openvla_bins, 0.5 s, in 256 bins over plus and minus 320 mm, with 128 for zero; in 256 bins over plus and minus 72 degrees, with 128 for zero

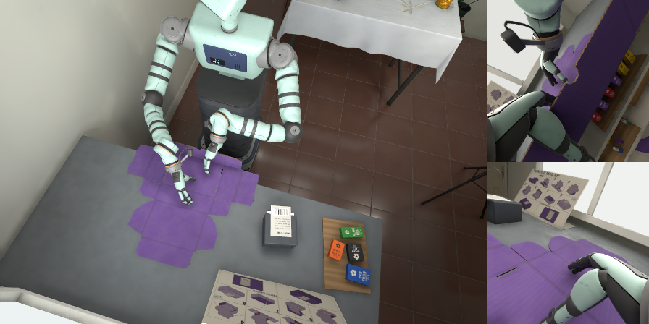R -209 116 1099, 42 47 77, -4 86 -51, 81, tips 13 -11 103, 18 89 104, 3 91 105. L -130 5 1156, 5 57 82, 44 -75 50, 81, tips 13 10 103, 18 -89 104, 3 -89 105. Base. Camera 1863, 6 -44 -90

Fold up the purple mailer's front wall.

128 128 128 128 128 128 231 128 128 128 128 128 128 128 128 128 127 134 133 128 128 128 254 128 128 128 128 128 128 128 128 128 128 128 128
